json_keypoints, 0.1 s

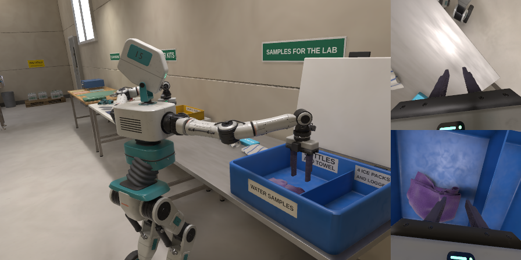R 168 -803 128, 0 -1 -100, -34 -94 1, 60. L 493 266 182, 0 0 -100, -57 82 0, 42. Base. Camera -962 -1156 687, 75 60 -28, 61 -79 -7
{"right": {"points": [167.9, -802.6, 248.3, 181.5, -765.7, 128.1, 154.0, -841.0, 128.6]}, "left": {"points": [493.0, 265.6, 301.9, 475.3, 291.4, 181.9, 510.7, 240.2, 181.9]}, "base": [0.0, 0.0, 0.000]}

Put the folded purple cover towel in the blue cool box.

{"right": {"points": [158.9, -801.8, 243.3, 175.6, -764.3, 124.1, 149.1, -836.8, 122.6]}, "left": {"points": [492.8, 265.5, 301.8, 475.3, 291.4, 181.9, 510.6, 240.2, 181.8]}, "base": [0.0, -0.1, 0.000]}
